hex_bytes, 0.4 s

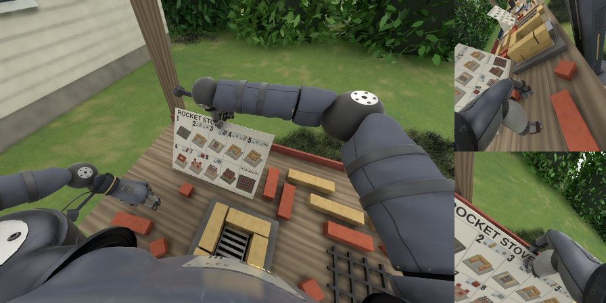R -28 410 444, 0 100 -1, 36 1 93, 2, tips 15 38 124, 24 56 127, 7 53 126, -10 43 56, -22 42 51. L -309 577 182, 0 100 0, -100 0 7, 62, tips 15 -8 124, 24 -85 125, 6 -85 125, -10 -41 66, -21 -39 60. Base. Camera 1463, 0 80 60, 100 0 0

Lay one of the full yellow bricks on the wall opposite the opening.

7FD7FF807800800800ABD7FE72480480D9007F37F89117F38078008267F97F88298008008008008008005B5800800800800800800800800800800800800800800800800800800
